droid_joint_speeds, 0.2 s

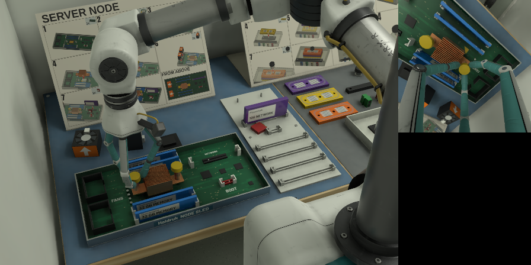R joints 116 -1 -110 82 -67 74 158, 464 185 906, 0 1 -100, -14 99 1, 23, tips 0 -18 199, 15 9 200, -15 9 200. Torso joints 273. Camera -167 242 1575, 71 -23 -66, -33 -94 -2

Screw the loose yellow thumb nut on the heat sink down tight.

[-0.15, 0.02, 0.18, -0.05, -0.16, 0.18, -1.81, 0.86, 0.000, -0.006, 0.001, 0.007, 0.005, -0.001, -0.007, 0.003, 0.001, 0.000]
